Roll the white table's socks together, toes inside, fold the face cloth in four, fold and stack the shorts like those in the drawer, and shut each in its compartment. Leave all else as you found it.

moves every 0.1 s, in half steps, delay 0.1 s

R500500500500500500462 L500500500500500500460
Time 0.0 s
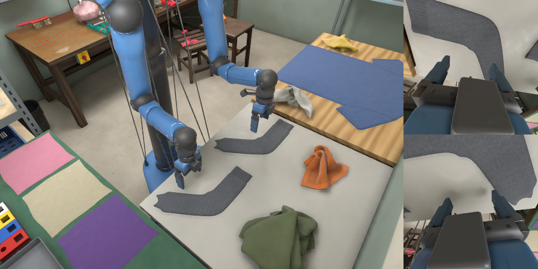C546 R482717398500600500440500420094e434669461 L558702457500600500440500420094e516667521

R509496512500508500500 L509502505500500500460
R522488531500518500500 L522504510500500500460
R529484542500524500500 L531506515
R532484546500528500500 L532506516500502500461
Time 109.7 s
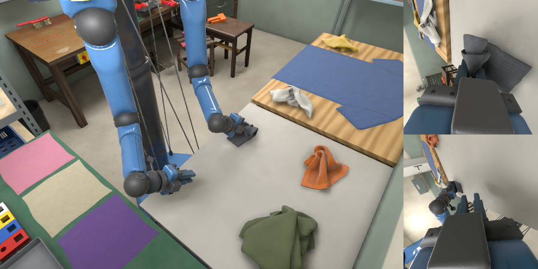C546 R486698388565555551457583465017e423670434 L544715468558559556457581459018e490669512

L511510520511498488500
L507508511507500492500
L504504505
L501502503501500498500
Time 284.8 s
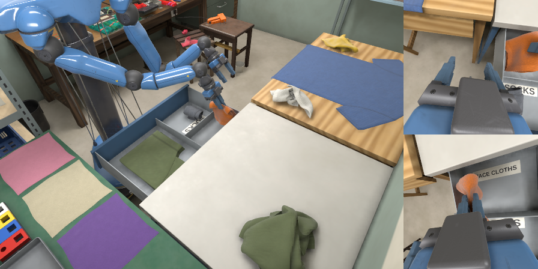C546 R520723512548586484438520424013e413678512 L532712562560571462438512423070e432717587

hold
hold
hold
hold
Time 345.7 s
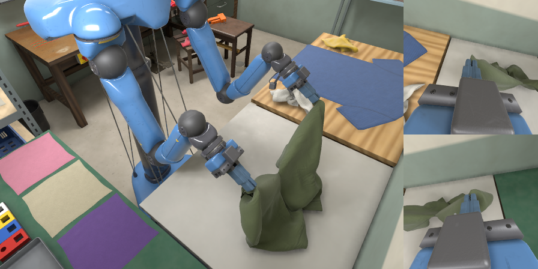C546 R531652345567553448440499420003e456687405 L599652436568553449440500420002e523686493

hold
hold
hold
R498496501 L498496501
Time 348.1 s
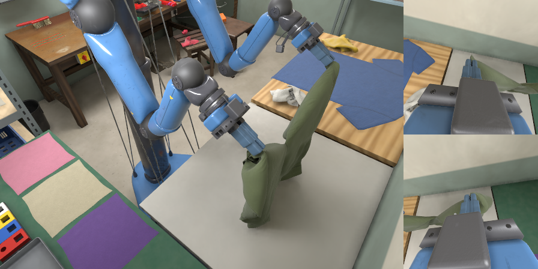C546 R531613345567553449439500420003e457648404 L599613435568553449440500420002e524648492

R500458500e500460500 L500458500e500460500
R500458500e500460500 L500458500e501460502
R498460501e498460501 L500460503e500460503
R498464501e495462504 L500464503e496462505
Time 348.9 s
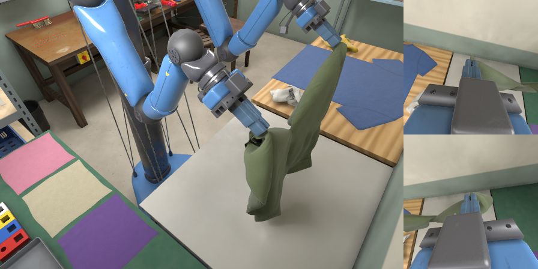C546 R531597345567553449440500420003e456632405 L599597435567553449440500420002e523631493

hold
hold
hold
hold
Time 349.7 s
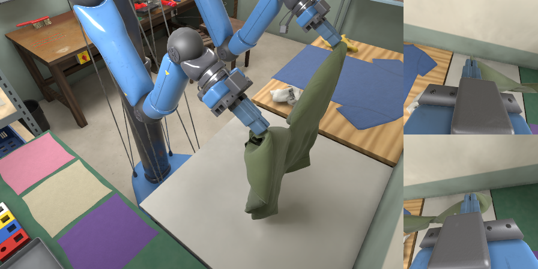C546 R531597345567553449439500420003e456632405 L599597435568553449440500420002e523631493

hold
hold
hold
hold
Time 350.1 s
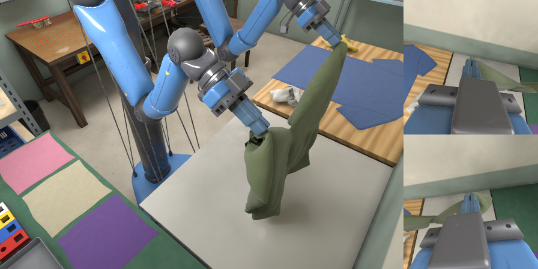C546 R531597345567553449439500420003e456632405 L599597435568553449440500420002e523631493

hold
hold
hold
hold
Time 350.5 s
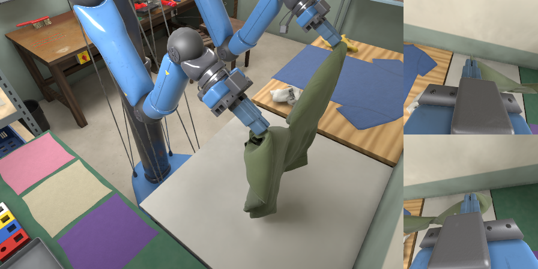C546 R531597345567553449439500420003e456632405 L599597435568553449440500420002e523631493

hold
hold
hold
hold
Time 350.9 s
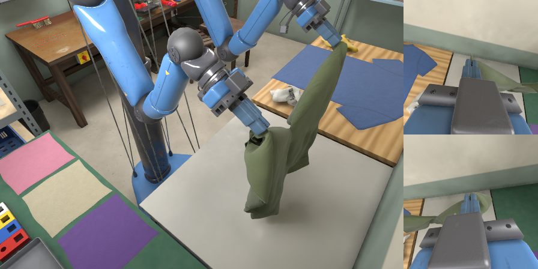C546 R531597345567553449439500420003e457632405 L599597435568553449440500420002e523631493

hold
hold
hold
hold
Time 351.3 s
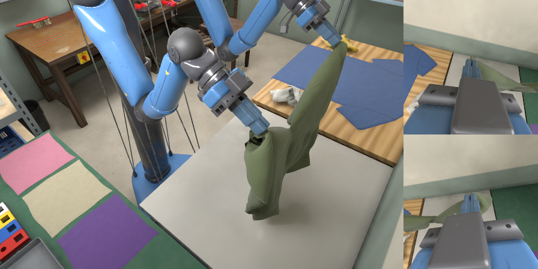C546 R531597345567553449439500420003e457632405 L599597435568553449440500420002e523631493

hold
hold
hold
hold
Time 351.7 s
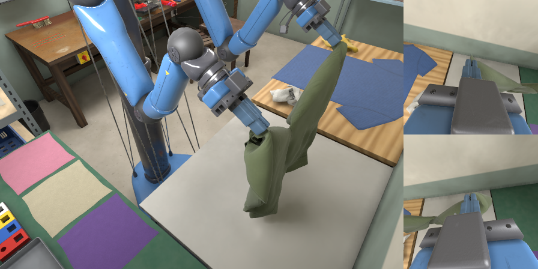C546 R531597345567553449439500420003e457632405 L599597435568553449440500420002e523631493

R520496487498500497500 L526496491498500497500
R543492473496500495500 L551492482496500495500
R553492468496500495500 L560492480496500495500
R555492469496500495500 L559492479496500495500
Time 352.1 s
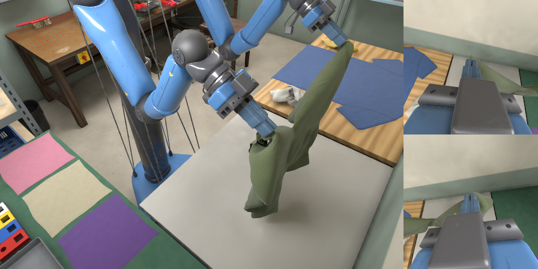C546 R535596342568551448440500420003e459630403 L605596433568552448440500420002e526630492

R553492471496500495500 L559490479495500494500
R550490470495500494500 L557490480495500494500
R549498466 L554500472495500494500
R551510462496500495500 L554510462496500495500
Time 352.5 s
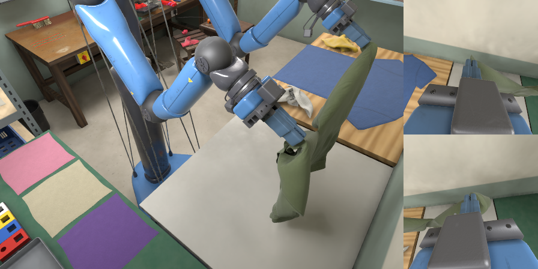C546 R549595334570547447440500420003e466625399 L620595427570547447440500420002e533625489

R556514458496500495500 L555514457496500495500
R553520458498500497500 L552518459
R531532475500500500500 L531534475501500502500
R508546494502500503500 L508546491504500505500
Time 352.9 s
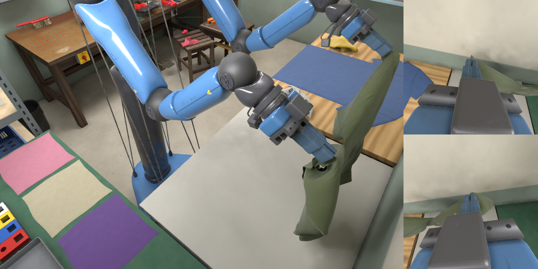C546 R560598326571545446440500420003e469622397 L631598419571544446440500420002e536621487

R497552502505500506500 L497552502504500505500
R492552506505500506500 L490552507505500506500
R479550515506500508500 L479548515506500508500
R468548524506500508500 L468548524506500508500
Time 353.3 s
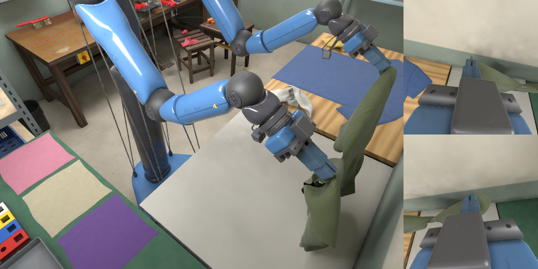C546 R561610325569549448440500420003e467623398 L632610418569549447440500420002e535623488

R461546529506500508500 L463546527506500508500
R460546530507500510500 L461546531507500510500
R461544529507500510500 L461544531507500510500
R461544529506500508500 L460546530507500510500
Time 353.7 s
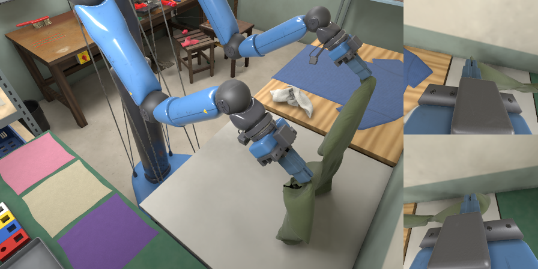C546 R553621331566557450440500420003e461629403 L624621424566556450440500420002e528628492

R460546530506500508500 L461546529507500510500
R461546529507500510500 L461546529506500508500
R460548530507500510500 L460548530506500508500
R458550531506500508500 L459550533506500508500
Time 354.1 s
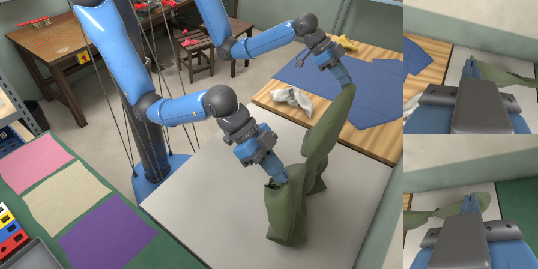C546 R545631337562563454440500420003e454633408 L615631431562563453440500420002e521633497

R458552531505500506500 L459550533506500505500
R460546530505500506500 L460548530506500505500
R476528518 L476528518
R492508506 L492508506
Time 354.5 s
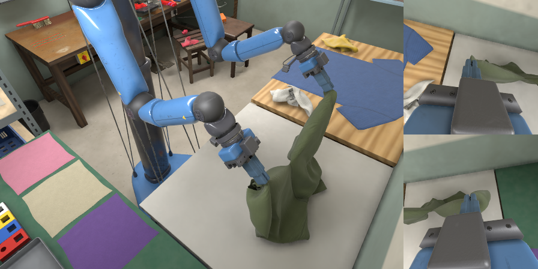C546 R536642344558569456440500420003e446638415 L606642438558569456440500420002e513637503

hold
hold
hold
hold
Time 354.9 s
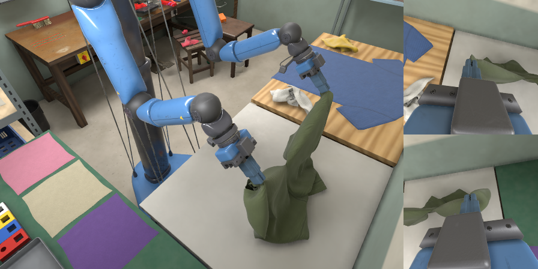C546 R535644345558569457440500420003e445638416 L606644438558569457440500420002e512638504

hold
R481520514502500503500 L481520514502502503500
R463544527505500506500 L463544527505502506500
R457552532505500506500 L458552534506500508500
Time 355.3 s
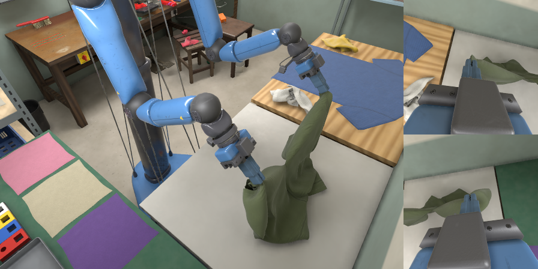C546 R533646346557570457440500420003e444639417 L604646439557570457439500420002e510638505

R457550532505500506500 L458550534506500508500
R457550532506500508500 L458550534505500506500
R458550531506500508500 L458550531505500506500
R458552531505500506500 L458552531506500508500
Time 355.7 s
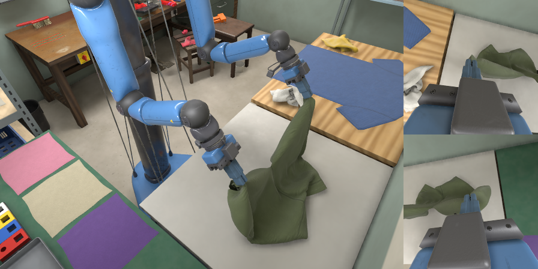C546 R524657353553575460440500420003e435641424 L595657447553575460439500421002e501641511

R458552531505500506500 L458552531506500508500
R457552532507500510500 L458552534506500508500
R457552532507500510500 L458552534507500510500
R458554534507500510500 L457552532507500510500
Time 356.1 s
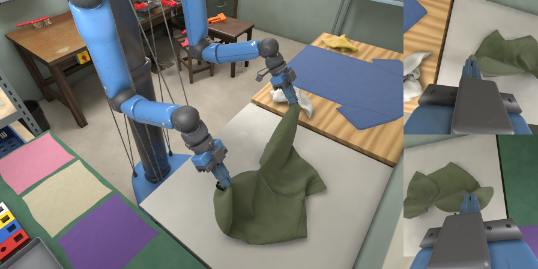C546 R515669360549580464440500420003e427642431 L585669454548580463439500420002e492642517

R458554534507500510500 L457552532507500510500
R457552532508500511500 L457552532508500511500
R457552532508500511500 L457554532508500511500
R457554532507500510500 L457554532507500510500
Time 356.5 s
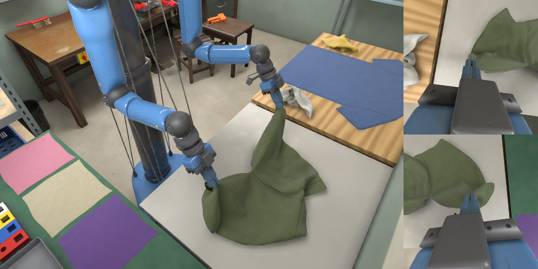C546 R505681367542585469440500420003e420642436 L576681461541585468440500420002e484642522

R457552532507500510500 L457552532507500510500
R457552532508500511500 L457552532510500510500
R457554532508500511500 L458552534510500510500
R458554534508500511500 L458554534508500511500
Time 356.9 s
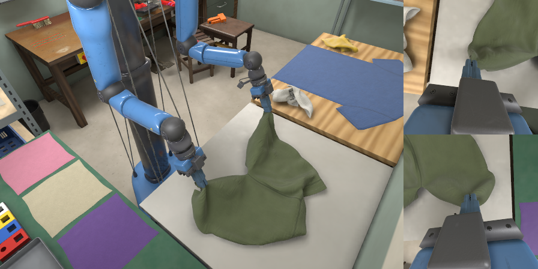C546 R494695375534590475440500420003e413641443 L565695469534591475440500420002e477641527

R456554535508500511500 L457554532508500511500
R455554533508500511500 L455556533508500511500
R455554533510500513500 L455556533510500513500
R455554533510500513500 L455554533510500513500
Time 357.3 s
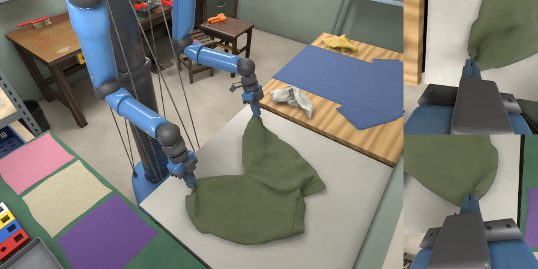C546 R484707383526595481440500420003e409640446 L555707476526595481440500420002e472640529

R458552531508500511500 L458550531508500511500
R474532519505500506500 L474530519505500506500
L492508506
hold
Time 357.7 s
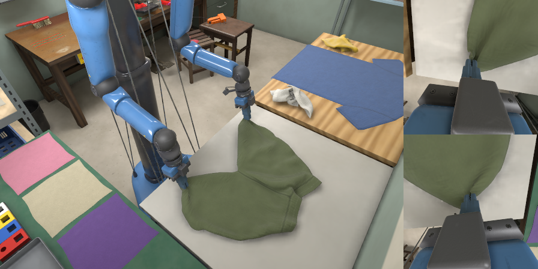C546 R477716388520597485440500420003e407640448 L548716481520597485440500420002e470640530

L500500500
hold
hold
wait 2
R500500497
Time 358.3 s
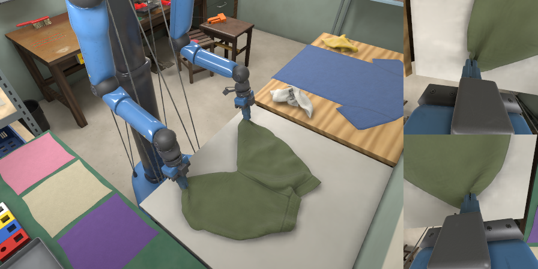C546 R477716388520597485440500420003e407640448 L548716482519597485440500420002e470640530

hold
hold
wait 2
R497502502501500502540 L500504503500500500540
R495508504501500502540 L501508504500502500540
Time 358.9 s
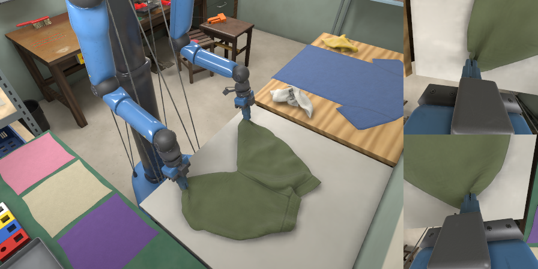C546 R478716387520597485440500420003e408640447 L548716482520597485440500420002e470640530

R496510501498500501540 L501510504500502500540
R496510501498500501540 L500510503500500500539
R497508502500502500538 L500510503
R496506501 L501508504
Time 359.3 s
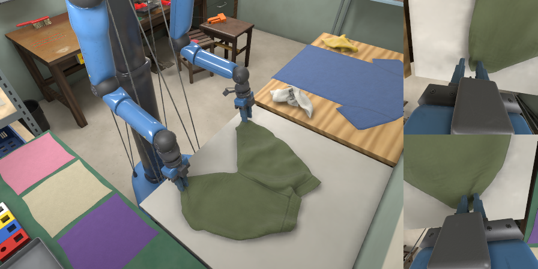C546 R477718388519597485440500420023e407640447 L548718482519597485439500421035e470640530

R492500496 L502500509
R490490493 L504490512
R494468492 L506470508
R500448493 L507450502
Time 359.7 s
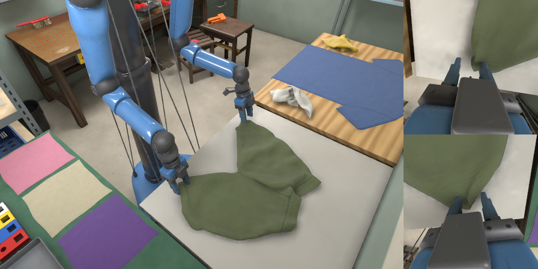C546 R475718387519597485439500421047e407639448 L549718484519597485439500420046e469640530

R502440493 L507440500
R504444495 L506444501
R500466497 L503466500
R500490500
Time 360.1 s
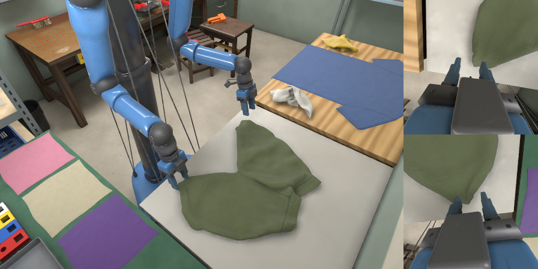C546 R475706386519597485439500421047e407639450 L550706485519597485439500420046e468640530

hold
hold
L500498500
L500498500
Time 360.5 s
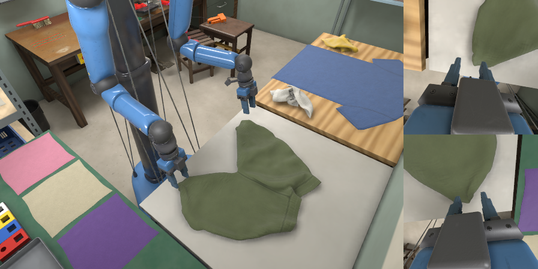C546 R475705386519597485439500421047e407639450 L550705484519597485439500420046e468640530

R515488494500498500500 L509488486500502500500
R543468481499496498500 L526468458499504498500
R563454471498494497500 L538454440498506497500
R567452470496492495500 L541452435496506495500
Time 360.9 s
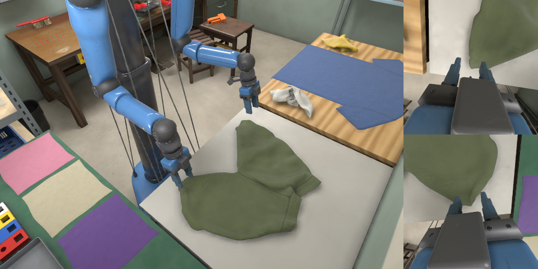C546 R481700383520597485441500419047e409640447 L554700479520597484438500422046e472640529

R567452470496492495500 L542452436496506495500
R566452471498494494500 L541450437495506496500
R564452472498494494500 L539450439495506496500
R564450472498494497500 L536450438498506497500
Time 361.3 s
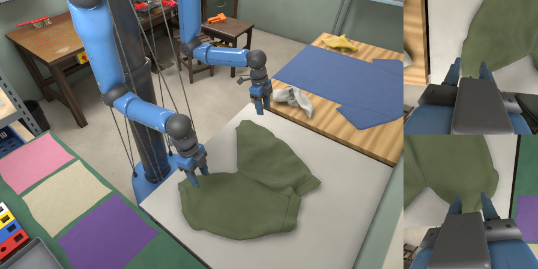C546 R496689376525595484445500416047e419642437 L563689464522595480434500425046e484642523

R566450471498494497500 L538450437498506497500
R567452470496494495500 L541450437496506495500
R566456471498494494500 L540454436495506496500
R563460471499494496500 L537462435496506498500
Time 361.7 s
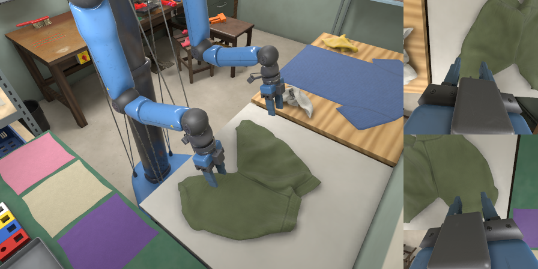C546 R511678370529594483449500414047e431642428 L572678450525594477431500428046e495642514

R559464469498494497500 L535466437498506497500
R559466469498492497500 L535466437498506497500
R559466469499492496500 L535466437496506498500
R559466469499494496500 L535466437496506498500
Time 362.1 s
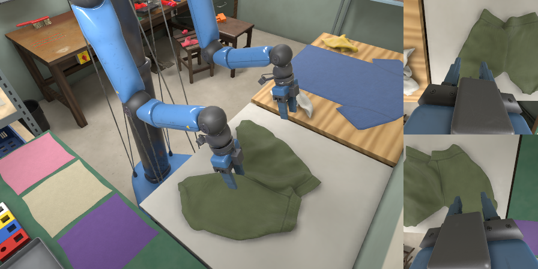C546 R525670363532593484454500411047e443639419 L580670436525593474428500431046e507639503

R559466469498494497500 L535466437496506498500
R560466470498494497500 L535466437498506497500
R560466470496496495500 L535466437498506497500
R559466469496494495500 L532466436496506498500
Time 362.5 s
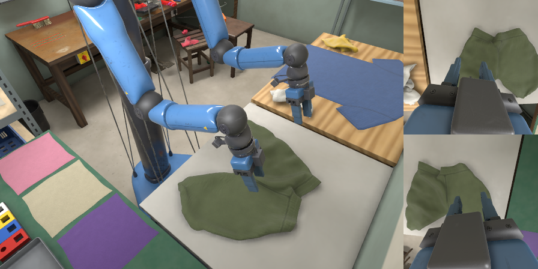C546 R538663356535592484458500409047e455634411 L588663421525592471424500434046e517633493

R559466469499494496500 L534464438495506496500
R559464469499494496500 L535464437496506495500
R545472477 L526474451498506497500
R520488490499498498500 L512488479
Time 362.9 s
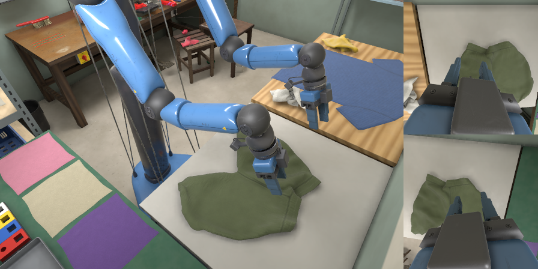C546 R552656349539591484462500407047e465627403 L595655407526591468421500438046e525625482

hold
R497498502
hold
hold
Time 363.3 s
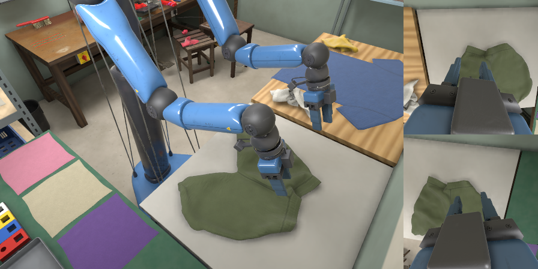C546 R553655349539591484463500407047e468625402 L596655406526591467421500439046e527624480

hold
R500506500 L500506497
R500516500e500516500 L500516500e500516500
R500528500e502530499 L498528501e500530500
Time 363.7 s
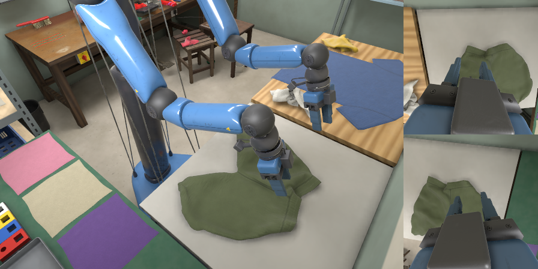C546 R553656349539591484463500407047e467625402 L596656406526591467421500439046e527624480

R500536500e500538500 L498538501e500538500
R500544500e498540501 L500544500e500540500
R500548500e498542501 L500548500e498542501
R500544500e498542501 L500544500e500540500
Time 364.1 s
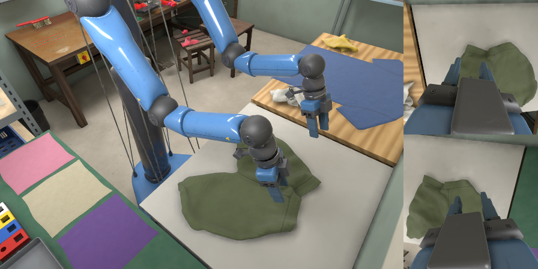C546 R553665349539591484463500407047e467633402 L596665406526591467421500439046e527632480

R500538500e500540500 L500538500e500540500
R498538501e500540500 L498538501e500540500
R498538501e500540500 L498538501e500540500
R500540500e500540500 L500540500e500540500
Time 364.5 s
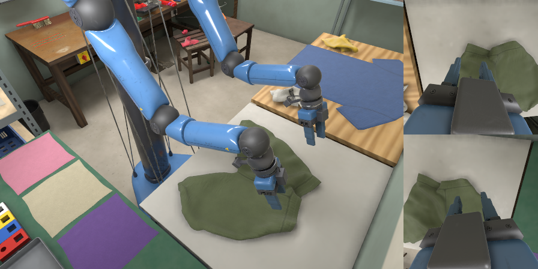C546 R553675349539591484463500407047e467642402 L596675406526591467421500439046e527641480

R500536500e502540499 L500538500e502540499
R500540500e500540500 L500540500e500540500
R500538500e500540500 L500538500e500538500
R498536501e500538500 L498536501e500538500
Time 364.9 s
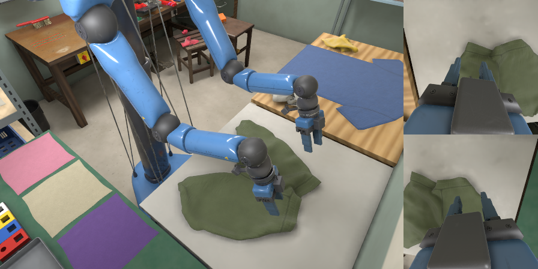C546 R553684348539591484463500407047e467651402 L596684406526591467421500439046e527650480

R500534500e500538500 L498534501e500538500
R500536500e500538500 L500538500e502538499
R500538500e500540500 L500540500e502538499
R500540500e500540500 L500538500e500540500
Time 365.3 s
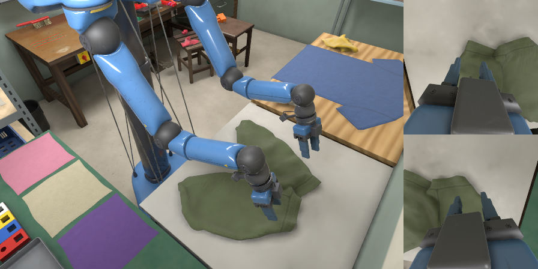C546 R553692349539591484463500407047e467660402 L596692406526591467421500439046e527658480

R500536500e500540500 L500536500e502540499
R498528501e502538499 L500528500e503538498
R498516501e502528499 L498516501e502526499
R500506500
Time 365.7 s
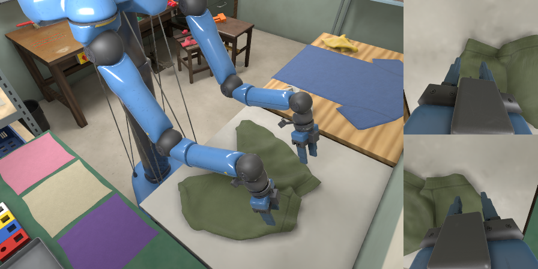C546 R553700349539591484463500407047e467669402 L596700406526591467421500439046e527667480

hold
hold
hold
hold
R520512503501490502516 L512512489501498502506
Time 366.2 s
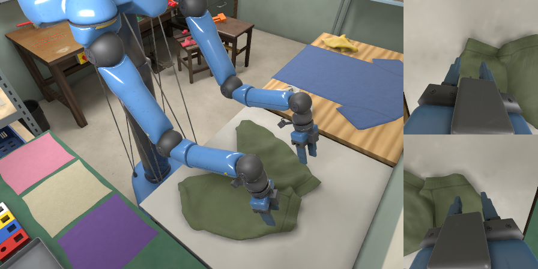C546 R553700348539591484463500407047e467670402 L596700406526591467421500439046e527668480

R540522507501478504500 L522524479502496503500
R548526507501474504500 L525528474502494503500
R548526507501476504500 L525526474502494503500
R545524507501476504500 L524524475504496502500
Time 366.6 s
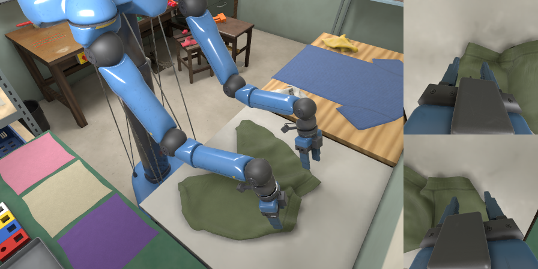C546 R560704350538592490475500403063e472666400 L600704402525592469423500437052e530664477

R542526506500476503500 L523526478504496502500
R531536505501486502500 L515540484
R520548503 L510554490
R514554502 L505560494
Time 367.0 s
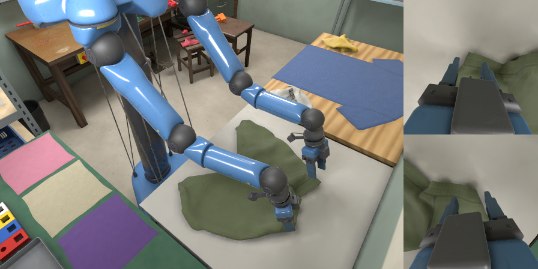C546 R569711351537593497491500400063e480658396 L605711397524593472425500434052e535657471

R511550502499500498500 L505556494
R506530501 L503534498
hold
R500498500
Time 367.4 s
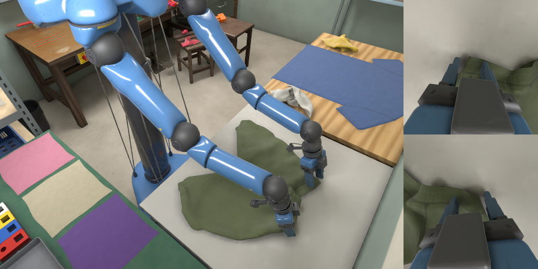C546 R571721351537593497491500400063e483655395 L606722396524593472424500434052e537654469

L498500501
hold
hold
L502500499
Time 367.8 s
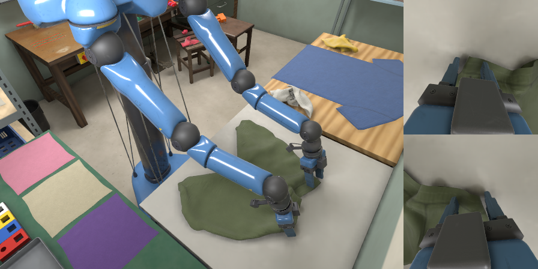C546 R571721351537593497491500400063e483655395 L606722396525593472424500434052e537654469

L500502497
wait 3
R500500500500500500460 L500500500500500500460
R500500500500500500460 L500500500500500500460
R500500500500500500460 L498500501500500500460
